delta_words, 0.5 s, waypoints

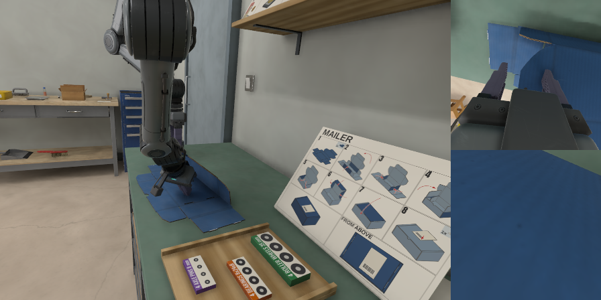R -106 375 750, 21 82 54, 93 0 -36, 0. L -190 260 951, 1 100 0, 53 -1 -85, 66. Base. Camera 395, 2 29 96, 100 -6 0

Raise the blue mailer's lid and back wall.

R down 6 tipaway 0 L right 30 up 50 away 20 tipaway 4 tipright 6 open 1 B500500500
